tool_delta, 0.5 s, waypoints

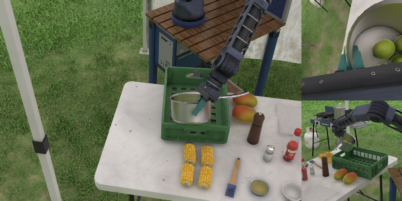R 187 1163 1155, -55 69 -47, -24 40 88, 9. Camera 1408, 1 69 72, 100 -1 0

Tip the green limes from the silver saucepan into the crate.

R486532445526502538491
